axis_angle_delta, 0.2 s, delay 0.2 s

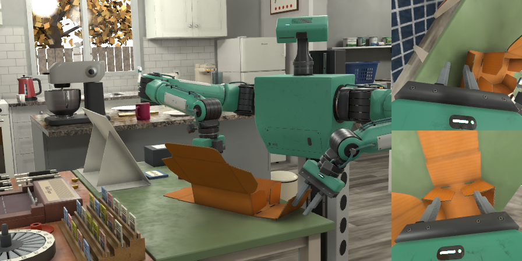R 528 -78 83, 1 2 -100, -100 1 -1, 78. L 552 263 41, 25 -49 -83, 1 -86 51, 30. Base. Camera 1717 887 457, -75 -64 -15, -65 76 -4

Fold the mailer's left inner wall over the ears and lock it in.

right position: 0.0 -0.3 -1.4; rotation: -0.49 0.87 -0.06 0.8; gripper: 7.9
left position: 0.7 -5.0 3.6; rotation: -0.60 -0.65 0.47 17.8; gripper: 5.8
base: 0.0 0.0 0.0
